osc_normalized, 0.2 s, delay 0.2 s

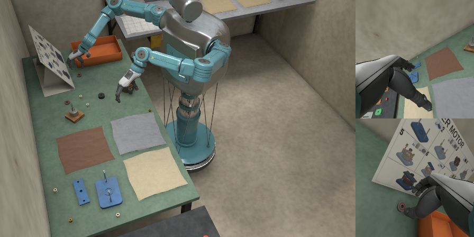R 489 -563 78, 1 0 -100, 75 -66 1, 48, tips 15 15 124, 21 78 125, 4 78 125. L 564 91 345, 0 0 -100, -100 0 0, 96, tips 15 12 123, 21 -106 124, 4 -106 125. Base. Camera 1272 1131 1512, -49 -47 -73, -72 69 3

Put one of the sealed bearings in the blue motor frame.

[0.005, -0.003, -0.104, 0.004, 0.007, 0.000, 0.01, 0.000, 0.000, 0.000, 0.000, 0.000, 0.000, 0.000, 0.000, 0.000, 0.000, 0.000, 0.000, 0.000, 0.000, 0.000, -1.00, 0.000, 0.000, 0.000, 0.000, 0.000, 0.000, 0.000, 0.000, 0.000, 0.000, 0.000, 0.000]
